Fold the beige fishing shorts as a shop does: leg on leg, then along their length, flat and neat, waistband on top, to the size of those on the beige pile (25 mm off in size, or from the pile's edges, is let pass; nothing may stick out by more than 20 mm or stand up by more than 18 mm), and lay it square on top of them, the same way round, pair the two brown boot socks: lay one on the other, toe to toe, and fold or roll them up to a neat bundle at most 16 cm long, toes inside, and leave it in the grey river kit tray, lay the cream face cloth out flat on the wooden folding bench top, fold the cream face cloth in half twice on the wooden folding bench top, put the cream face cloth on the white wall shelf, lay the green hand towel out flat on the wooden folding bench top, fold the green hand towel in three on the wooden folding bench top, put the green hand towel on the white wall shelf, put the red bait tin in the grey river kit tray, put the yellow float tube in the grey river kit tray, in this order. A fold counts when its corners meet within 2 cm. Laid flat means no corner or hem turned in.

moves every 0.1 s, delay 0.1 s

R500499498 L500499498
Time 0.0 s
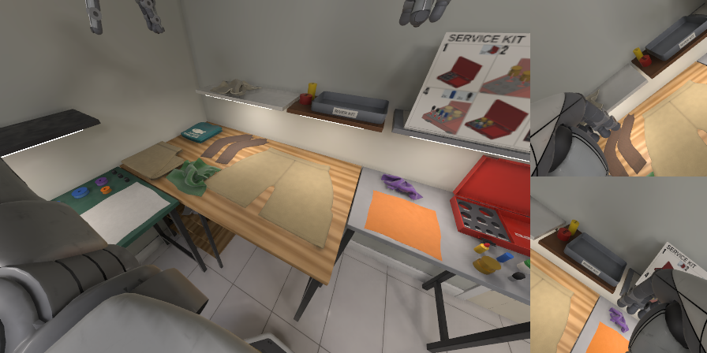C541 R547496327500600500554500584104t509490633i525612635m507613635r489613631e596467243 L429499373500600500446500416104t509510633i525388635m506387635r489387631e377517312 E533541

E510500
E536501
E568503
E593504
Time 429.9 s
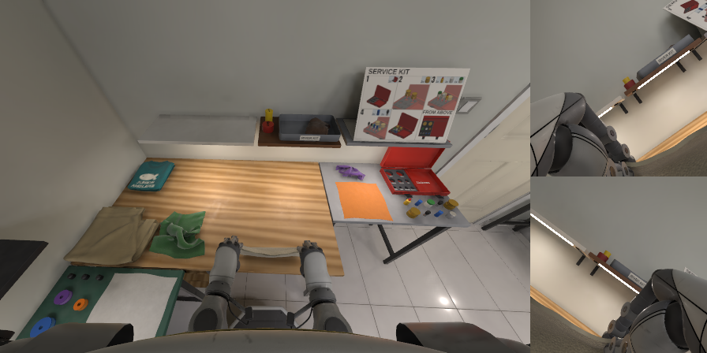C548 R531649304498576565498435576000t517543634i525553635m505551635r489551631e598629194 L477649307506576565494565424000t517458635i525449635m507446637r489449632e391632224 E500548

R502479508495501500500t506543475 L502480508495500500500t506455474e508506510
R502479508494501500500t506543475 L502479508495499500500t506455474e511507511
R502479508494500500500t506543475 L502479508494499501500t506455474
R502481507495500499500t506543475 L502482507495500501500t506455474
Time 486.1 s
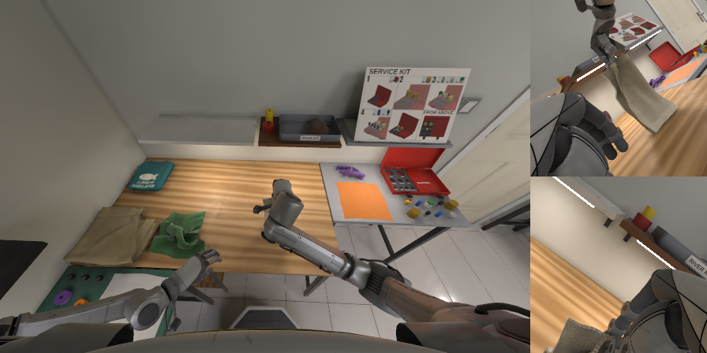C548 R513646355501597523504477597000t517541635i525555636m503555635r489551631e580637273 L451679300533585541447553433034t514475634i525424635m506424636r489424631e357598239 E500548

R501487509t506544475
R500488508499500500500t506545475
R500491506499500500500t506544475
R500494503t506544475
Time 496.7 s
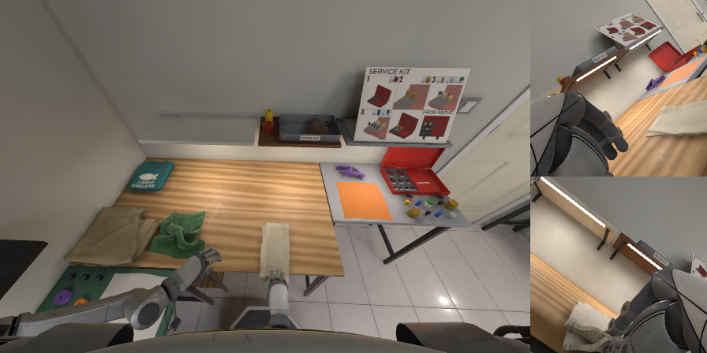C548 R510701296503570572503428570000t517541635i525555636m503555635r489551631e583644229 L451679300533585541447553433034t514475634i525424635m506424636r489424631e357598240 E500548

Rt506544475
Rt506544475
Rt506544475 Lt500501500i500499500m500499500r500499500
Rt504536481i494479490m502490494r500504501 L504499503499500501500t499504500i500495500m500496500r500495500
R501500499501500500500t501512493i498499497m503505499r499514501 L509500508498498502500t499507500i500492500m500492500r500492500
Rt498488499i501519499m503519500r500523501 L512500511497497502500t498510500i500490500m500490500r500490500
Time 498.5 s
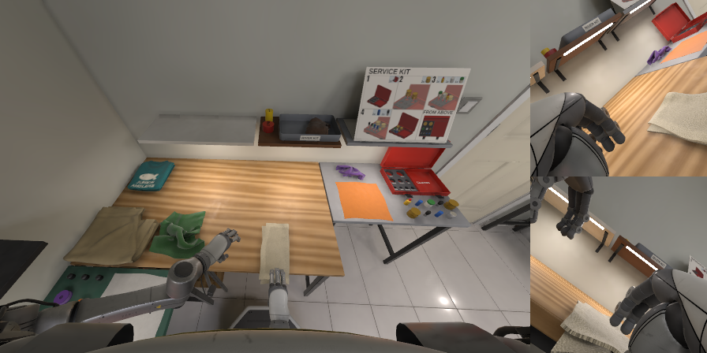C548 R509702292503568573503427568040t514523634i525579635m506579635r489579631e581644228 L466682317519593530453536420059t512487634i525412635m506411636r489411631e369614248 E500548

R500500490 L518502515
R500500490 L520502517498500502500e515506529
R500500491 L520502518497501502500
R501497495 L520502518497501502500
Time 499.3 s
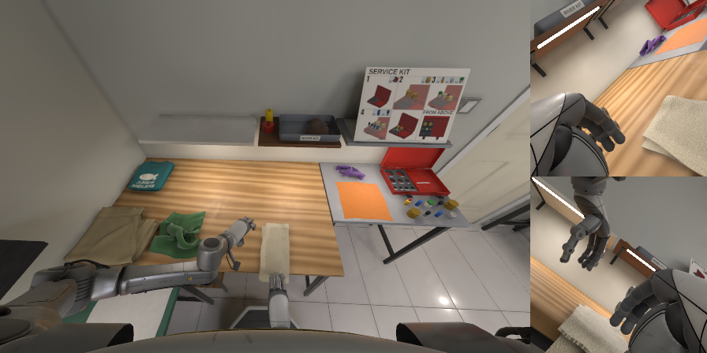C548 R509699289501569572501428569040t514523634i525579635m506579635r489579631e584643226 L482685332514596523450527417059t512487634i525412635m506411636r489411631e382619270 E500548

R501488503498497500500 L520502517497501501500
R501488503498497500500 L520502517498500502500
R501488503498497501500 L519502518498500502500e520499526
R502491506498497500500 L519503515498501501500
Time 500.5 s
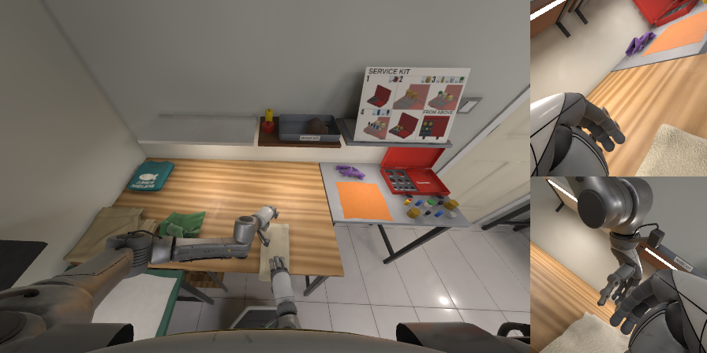C548 R509693301493577563491437577040t514523634i525579635m506579635r489579631e595640234 L507691350511598517446520418059t512487634i525412635m506411636r489411631e407623291 E500548

R501499514497497500500 L520504510500501500500
R501499513497497500500 L520504510500501500500
R501498513497497500500 L520505510
R500500509e504498512 L514505506501501499500
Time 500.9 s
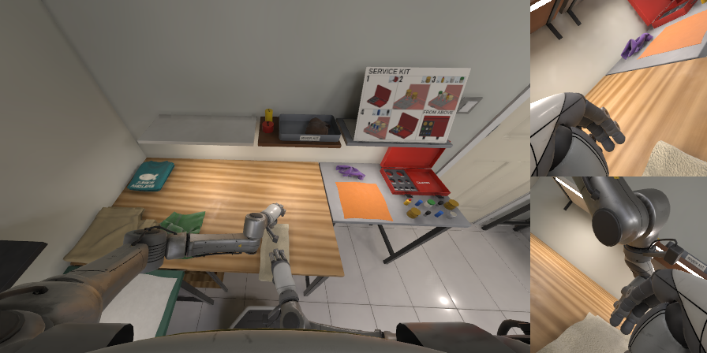C548 R510693307490580559487440579040t514523634i525579635m506579635r489579631e598638238 L515694354511598517445520419059t512487634i525412635m506411636r489411631e416623294 E500548

R499503503 L506504502
R499505500 L500505499
R499506499 L499505499500500500500
R499506499 L499506499
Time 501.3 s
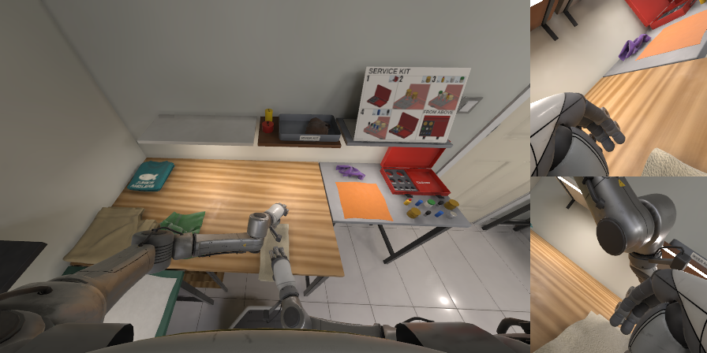C548 R509694308489581558486441580040t514523634i525579635m506579635r489579631e598638241 L518696356512598517444521420059t512487634i525412635m506411636r489411631e421625294 E500548

R500506499 L500506499
R500504500 L499504499
hold
hold
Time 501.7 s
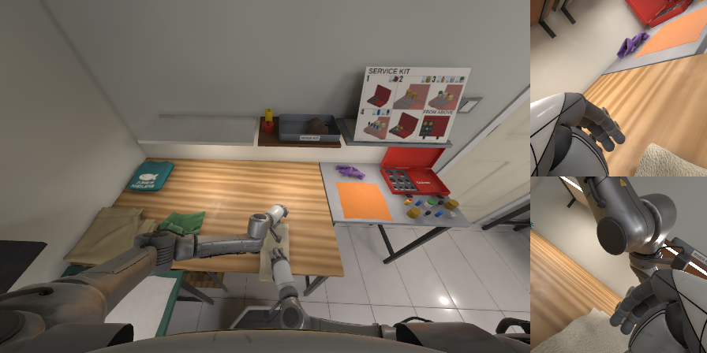C548 R509697309489581558486441580040t514523634i525579635m506579635r489579631e597638242 L518699356512598517444521420059t512487634i525412635m506411636r489411631e422626293 E500548

hold
hold
hold
R499500499
L499499499
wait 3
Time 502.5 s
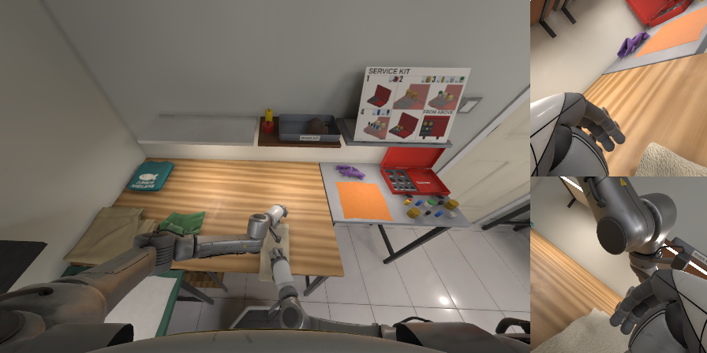C548 R509697309489581558486441580040t514523634i525579635m506579635r489579631e597639242 L518699356512598517444521420059t512487634i525412635m506411636r489411631e422626293 E500548

R500500499 L499500499
R500501499 L499501498
R499502499 L500502498
R499502499 L500502497
R500502499 L499502497
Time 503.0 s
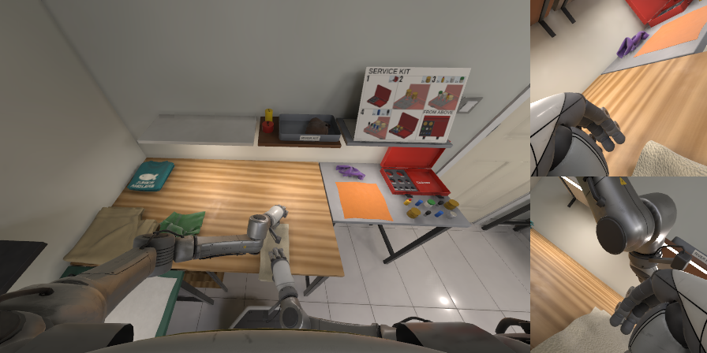C548 R509697308489581558486441580040t514523634i525579635m506579635r489579631e597639242 L518699355512598517444521420059t512487634i525412635m506411636r489411631e422626292 E500548

R500502499 L499502497
R499502499 L500502498
Rt500499500 L500501498
R500501500
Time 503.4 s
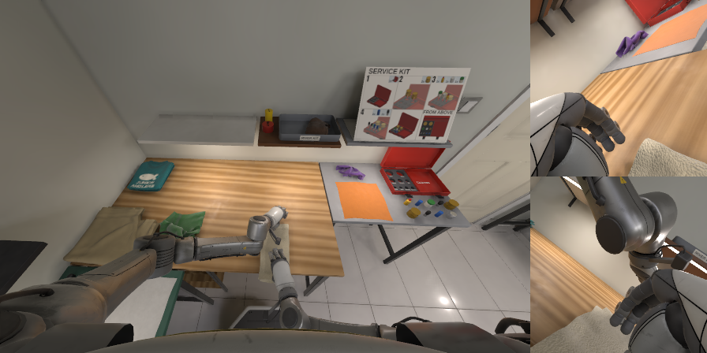C548 R509698308489581558486441580039t514524634i525579635m506579635r489579631e596639242 L518700355512598517444521420059t513486634i525412635m506411636r489411631e422627292 E500548

hold
Rt500498500
Rt499497500
Lt500502500
Rt499497501
L499500499
R502500499500499500500t499496501 L497500499500499500500
R504500499 L495500499500498500500
R506500500500499500500 L492500499501498500500t500503500e495500498
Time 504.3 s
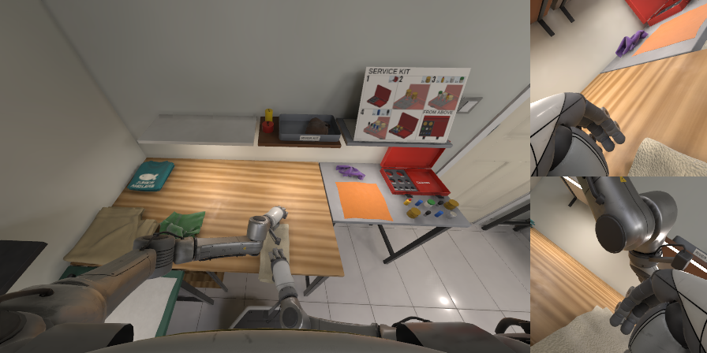C548 R509698308489581558486441580038t514524634i525579635m506579635r489579631e597639242 L517700354512598517444520419058t513486634i525412635m506411636r489411631e422627292 E500548

R507500499499498499500 L490500498501498499500e493501497
R507501499 L490500498501497499500
R506501499499498500500t499495500 L491500498
R506500499 L491500497501498500500
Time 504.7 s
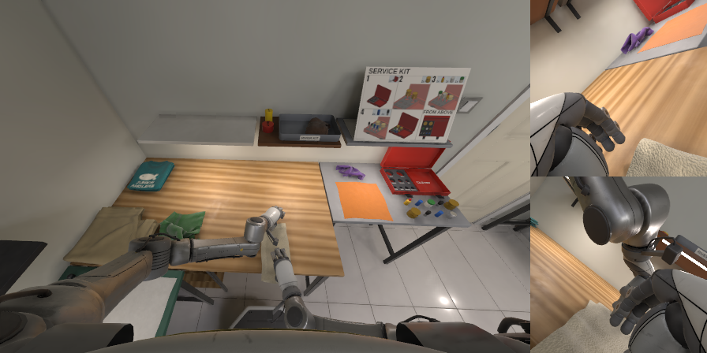C548 R512698308488582556483442580039t514524634i525579635m506579635r489579631e600637242 L514700354512598518448521418059t513486634i525412635m506411636r489411631e419627290 E500548

R507500499500499500500 L491500497501497500500
R506501499500498500500t499495501 L490500496501497500500
R506501499499498500500 L490500495500498500500t499503500
R506501499 L491500495500498500500
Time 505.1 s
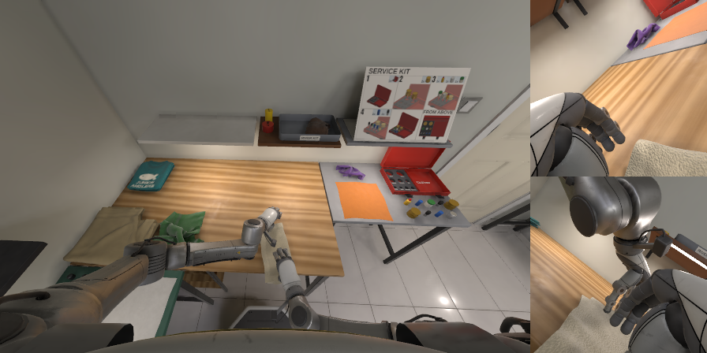C548 R514698308487582556482443580039t514523634i525579635m506579635r489579631e603636243 L510700353511598519451522416059t513486634i525412635m506411636r489411631e416628287 E500548

R506501499499499499500 L492500495501497500500
R506501499499498499500 L492500495
R506501499 L492500494501498500500
R506501499500499500500t499494500 L492500494501498499500
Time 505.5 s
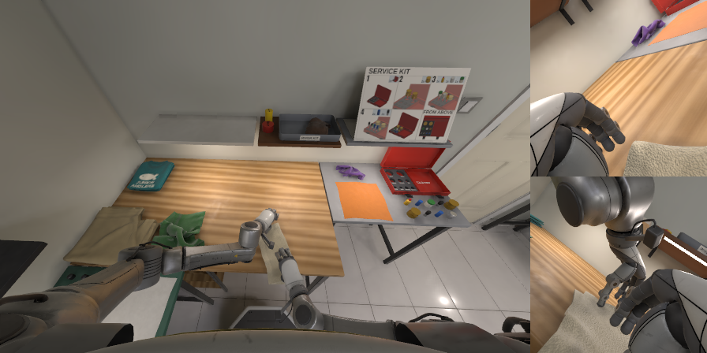C548 R516698308486583554480445581039t514524634i525579635m506579635r489579631e606634243 L507700351511597520453522414059t512487634i525412635m506411636r489411631e414629285 E500548

R505500499500499500500 L492500494501498499500t499503500
R505500499500498499500 L492500493500498500500
R505501499499498499500 L493500493500497500500e495500496
R505501499 L493500493
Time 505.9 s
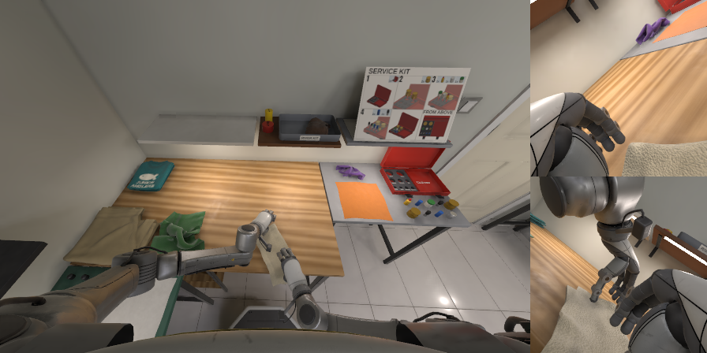C548 R519698308485583553478445581040t514522634i525579635m506579635r489579631e608633244 L504700349511597520456523413059t512487634i525412635m506411636r489411631e411630281 E500548

R504501499500499500500 L493500493501498500500
R504501499500499500500t499495501 L493500493501498500500
R504501499499499500500 L493500492501498500500
R504501500499499500500 L493500492501498500500
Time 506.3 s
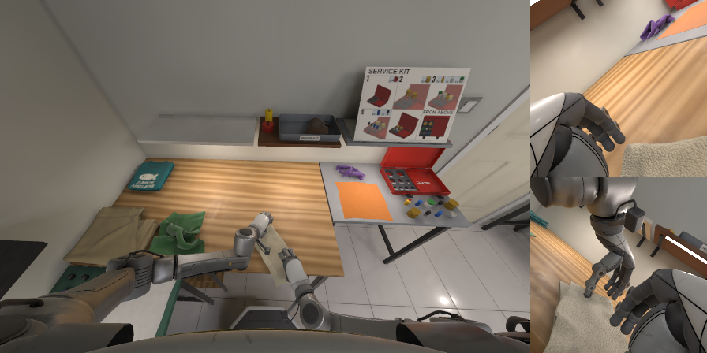C548 R520699308485584552477446581040t514523634i525579635m506579635r489579631e610632244 L501700346510597521459523412059t512487634i525412635m506411636r489411631e409631279 E500548

R504501500500498499500 L494500492
R504501499 L494500492500498500500
R503501499500499500500 L495500493
R503501499499499500500 L496500494501498500500
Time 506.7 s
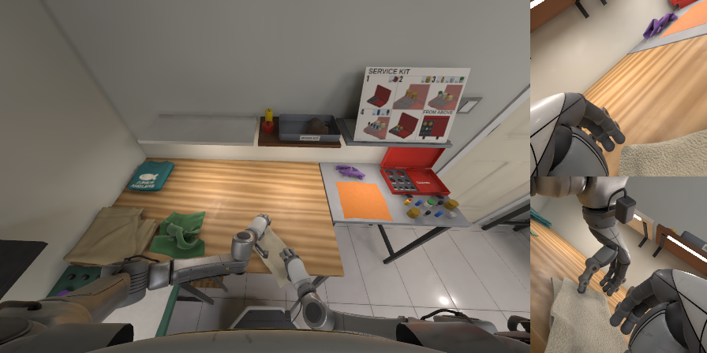C548 R522699308484584551475446581040t514523634i525579635m506579635r489579631e612630245 L498700343509597522462524411059t512487634i525412635m506411636r489411631e407632276 E500548

L497500495
Lt499503500
hold
hold
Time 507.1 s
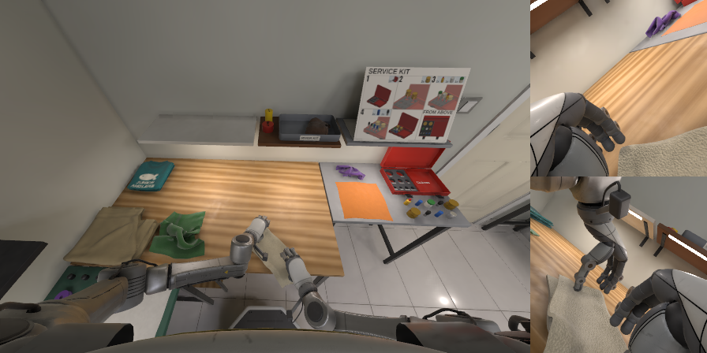C548 R522699308483585550474447581040t514523634i525579635m506579635r489579631e613630245 L497700342509597522463524410059t512487634i525412635m506411636r489411631e406632274 E500548

R501501499 L499500498
R502501499 L497500496
R502501499500499500500t499495500e503498505 L496500494500499499500
R503501498e503497506 L495500492500498499500
R503501499500499499500e503497504 L495500492501498500500
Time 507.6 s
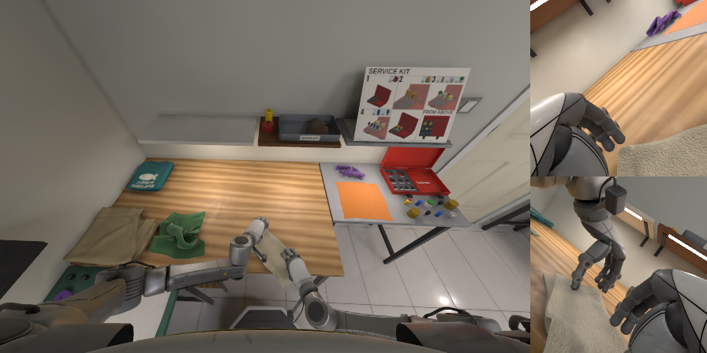C548 R523699308483585550474447581040t514523634i525579635m506579635r489579631e613629246 L496700340509597522464524410059t512487634i525412635m506411636r489411631e405632273 E500548

R503501499499499499500 L495500491501498500500
R503501499 L495500491501498500500
R503501499500499500500 L495500491501498500500
R502501500500498500500 L495500491
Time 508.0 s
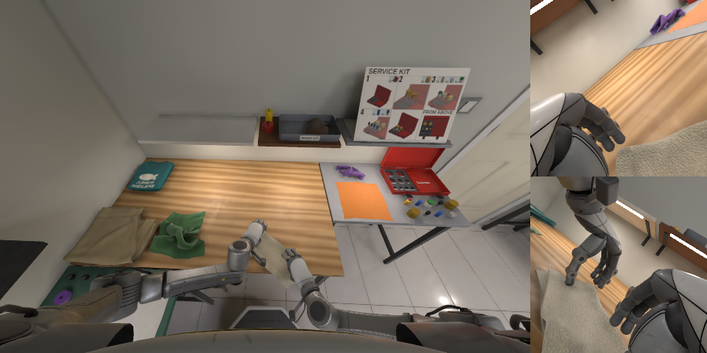C548 R524699308483586549473448581040t514523634i525579635m506579635r489579631e614628247 L494700337509597523467525409059t512487634i525412635m506411636r489411631e404633269 E500548

R502501500 L496500491500498500500e496500495
L496500491
R502501499500499499500 L496500491501498500500
R503501499 L496500491
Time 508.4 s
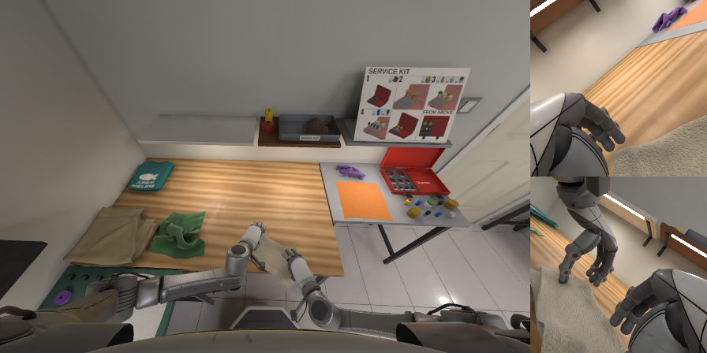C548 R524699308482586548471449581040t514523634i525579635m506579635r489579631e615628248 L492700333508597523469525408059t512487634i525412635m506411636r489411631e402633266 E500548

R503501499499499500500 L496500491500498500500
R502501499499499500500 L496500491
R501501499500498500500 L497500490501499500500
R501501499 L497500490501498500500
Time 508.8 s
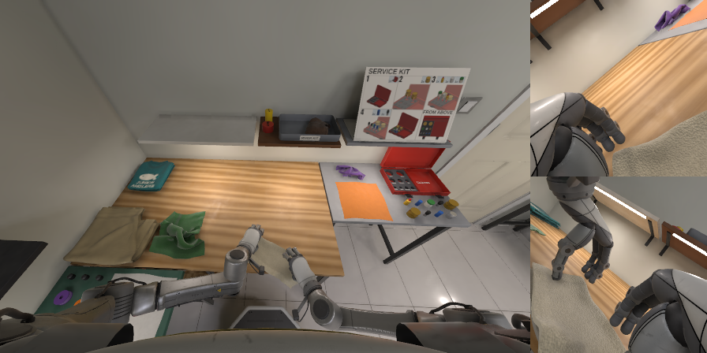C548 R525699308482586547470450581040t514523634i525579635m506579635r489579631e616627248 L491700330507597524471525408059t512487634i525412635m506411636r489411631e401634263 E500548

R501501499500499499500 L496500490
R501501499499499499500 L496500491501498500500
R501501500t499494501 L497500491
R501501501500499500500 L497500490500498499500e498500494
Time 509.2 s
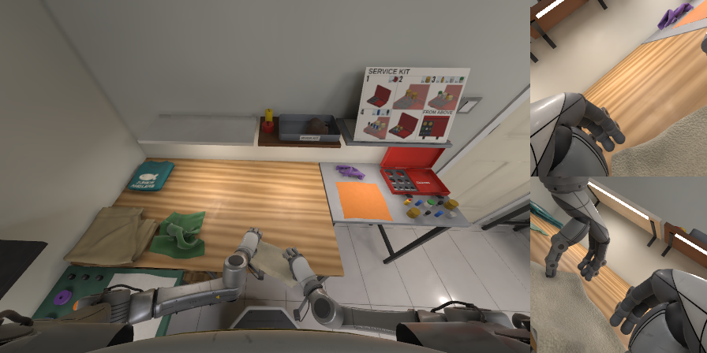C548 R525699308481587546468450581040t514523634i525579635m506579635r489579631e617626249 L489700326507597525474526407059t512487634i525412635m506411636r489411631e401635259 E500548

R502501501500498500500 L497500490500498500500e497500495
R502501502t499495501 L496500491501498500500
R501501503499499499500 L497500491501498500500
R501501503499499499500 L497500491501498500500
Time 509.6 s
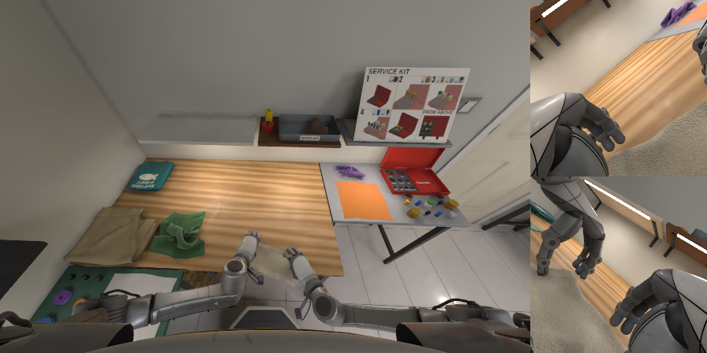C548 R526699309480587545467451580041t514522634i525579635m506579635r489579631e618625250 L488700323507596526477526406059t512487634i525412635m506411636r489411631e400635256 E500548

R501501503 L497500491500498500500t500502501
R501502503500498500500 L497501490500498500500
R501502502t499497500 L497501490501498500500
R500502502 L498500490501498500500
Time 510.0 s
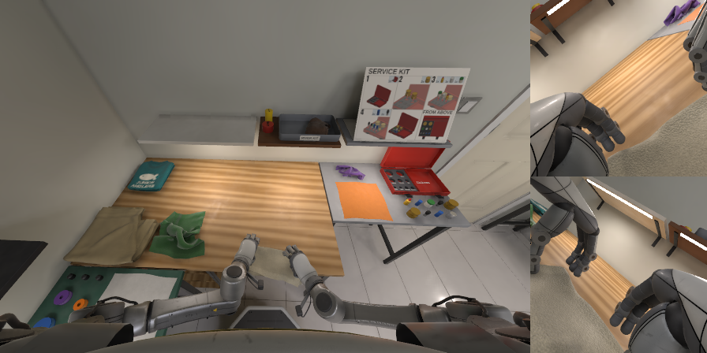C548 R526699310480588543465452580041t514521635i525579635m506579635r489579631e619625251 L487700319506596526480526406058t513486635i525412635m506411636r489411631e399636252 E500548

R500502502500499499500 L498500490t499505500
R499501503500498499500 L498500490500498500500
R499501503 L497501491501498500500t499505499
R499501502500499500500t500497500 L498501493501498500500
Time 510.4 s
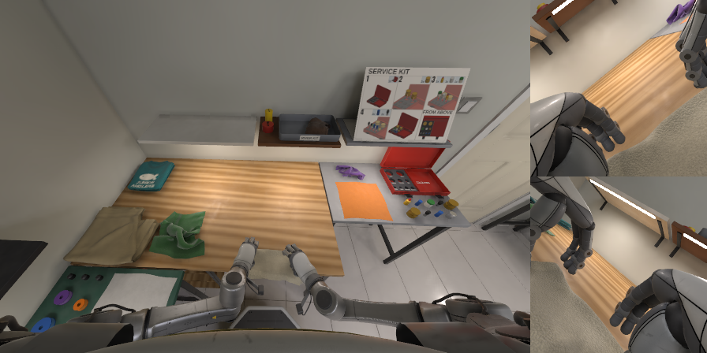C548 R526699311480588543463453580041t514522634i525579635m506579635r489579631e619624253 L486700315505596526482527405059t512487635i525412635m506411636r489411631e399636249 E500548

R500501501 L499501494
Rt500498500 L499500496
Le499499503
Rt500498500
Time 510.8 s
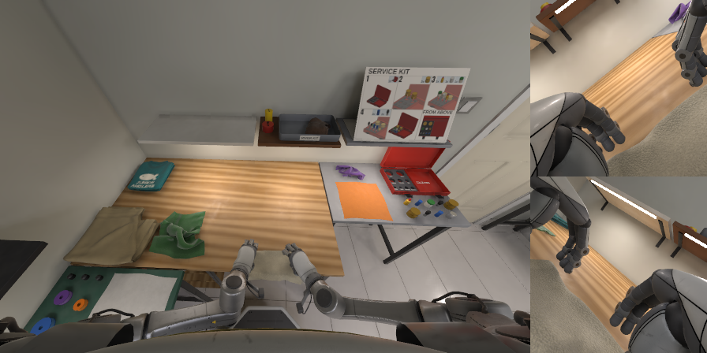C548 R525699311480588542462453580041t514522634i525579635m506579635r489579631e619624253 L486700314505596527484527405059t512487634i525412635m506411636r489411631e399637246 E500548

R499501500
Rt500498500
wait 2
Rt500499501
Rt500497501i500502500m500502500r500502500 Lt500502500m500501500
R500498499t499493500i500505500m500505500r500505500 L499497499t500499500i500501500r500503500
R500494499t498489500i500508500m500508500r500508500 L499493499t500491500i500505500m500503500r500506500
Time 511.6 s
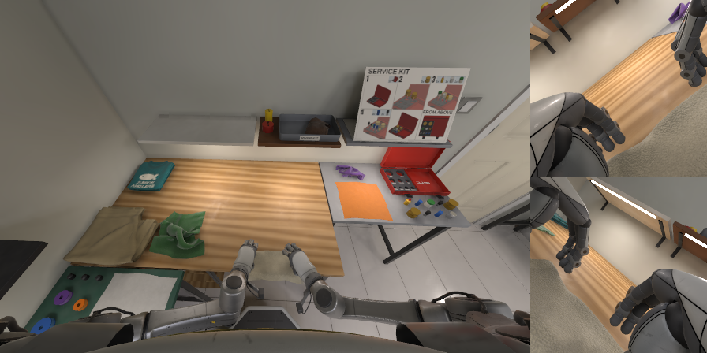C548 R525699311480588542462453580042t514522634i525580635m506580635r489580631e619624253 L486700314505596527484527405059t512487634i525412635m506412636r489411631e399637247 E500548

R500490499t498489500 L500489499501500500500t500498500i500502500m500501500r500501500
R500486499501501500500t499491500 L500486499502500499500t500493500i500504500m500503500r500502500
R500487496502503501500t500497500 L499486496505499499500t500503500i500498500m500500499r500498500
R501489492504506501500t500503500e499503490 L498488491509498499500
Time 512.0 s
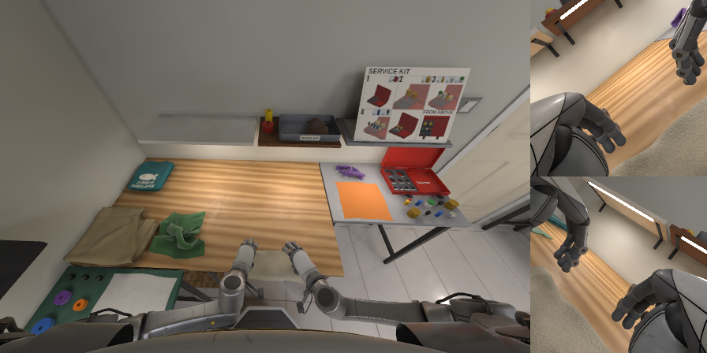C548 R526694311480588543463453580060t512510634i525587635m507587635r489587631e620623252 L486695313505596529484529406050t513482634i525416635m506414636r489415631e398636246 E500548

R503491487505508501500e497505485 L496491485511498499500i500498500m500499500r500498500
R505492483505508501500t501504500e497505481 L495493480512499498500
R505494480505508502500e497505479 L495494478512499498500
R505495479505508502500 L494496477512498498500
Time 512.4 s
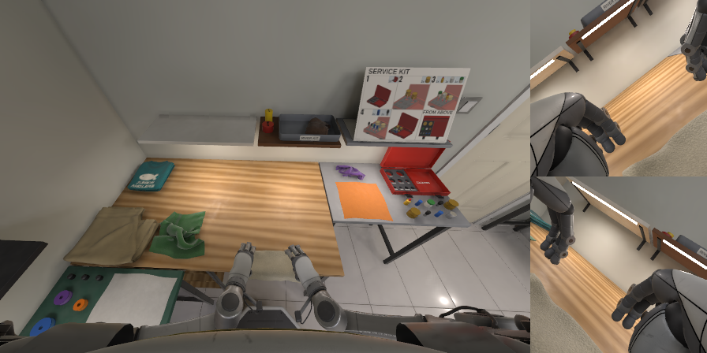C548 R527691306483585551473447580057t513514634i525587635m507587635r489587631e620624246 L484691307506590544487544411055t513485634i525413635m506413635r489413631e397636240 E500548

R505497479505508501500 L494498478512498498500
R504499481505508501500 L495499479511498498500e499500490
R503501483506507501500 L496501481511499499500
R503503484508506501500 L497503484511499499500
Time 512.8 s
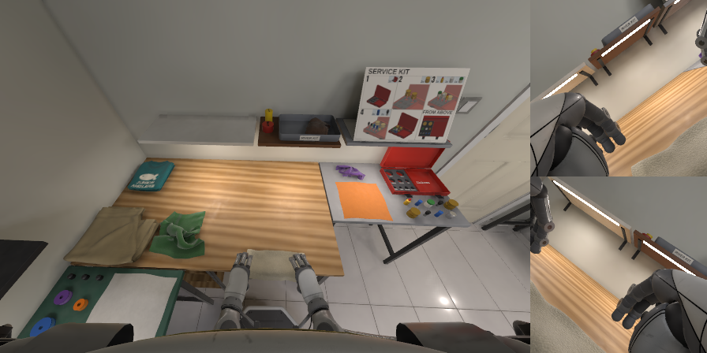C548 R530690298488580558484441579056t513515634i525587635m507587635r489587631e618627237 L482689300507581558491559419055t513485634i525413635m506414635r489413631e395635233 E500548

R503507484510506501500 L498507485510499499500
R502510484510505501500 L498510485510499499500
R502513485510505501500 L497513486510499499500
R502515486510505501500 L498515487509499499500
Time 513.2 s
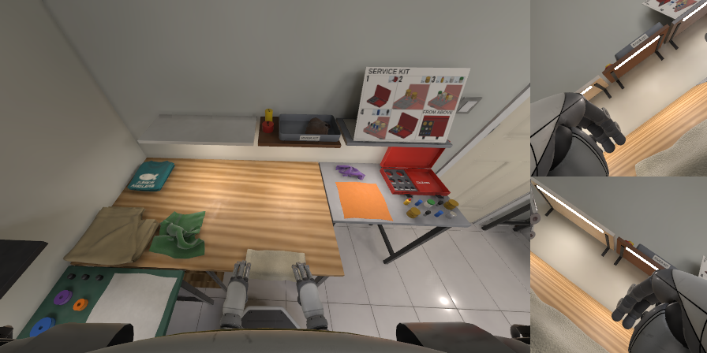C548 R531692292491571570491430571056t513515634i525587635m507587635r489587631e613630231 L481692294507571570492571430055t513485634i525413635m506414635r489413631e398636231 E500548

R501517486510505501500 L498518487509499499500
R501519486510505501500 L498520487510499499500
R500518488508505501500 L498518490508499499500
R500515491506504500500 L499514493506499500500
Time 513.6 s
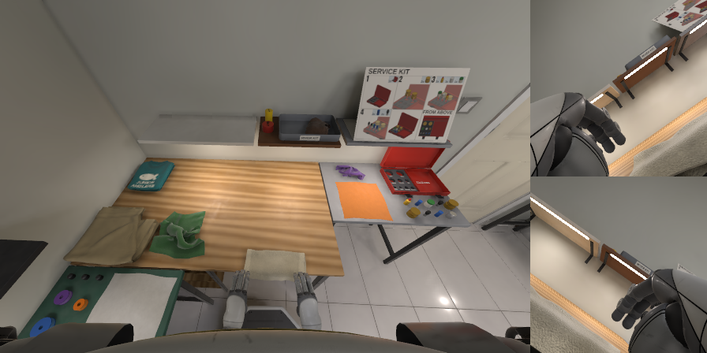C548 R532699287496559580497419559056t513515634i525587635m507587635r489587631e603636227 L480699289507559580495580441055t513485634i525413635m506414635r489413631e404639229 E500548

R500509495503502500500 L500509495503499500500
R500504498 L500504498501500500500
hold
L500500500
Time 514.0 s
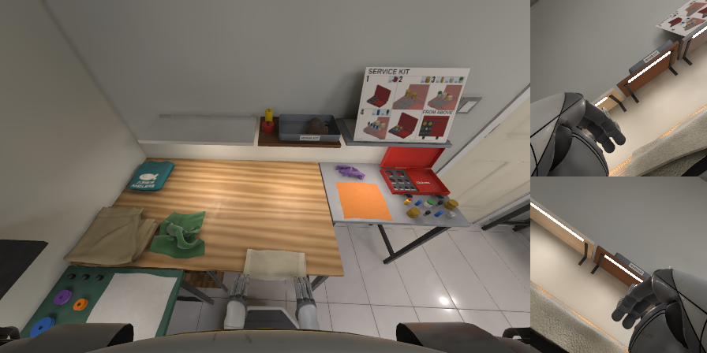C548 R532703285498556583499417556056t513515634i525587635m507587635r489587631e597638225 L480703288507556583495583445055t513485634i525413635m506414635r489413631e409641229 E500548

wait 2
R501501499501500500500 L500500500501500500500
R503503499502500500500 L500500501
R506504499503500500500 L500501502502500500500
R507505499503500500500 L499501502503500500500
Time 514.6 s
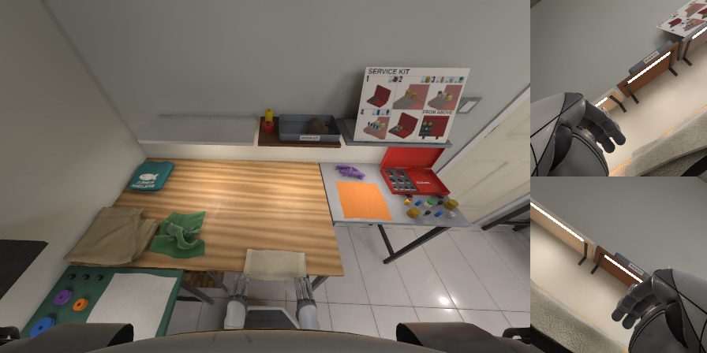C548 R533703285498555583499416555056t513515634i525587635m507587635r489587631e596639225 L480703288507555583495583445055t513485634i525413635m506414635r489413631e410641229 E500548

R507506499503500500500 L499501502504500499500
R507507499503500500500 L499501502504500499500
R508506499504500500500 L500501502504500500500
R508506499504500500500 L500501502503500500500
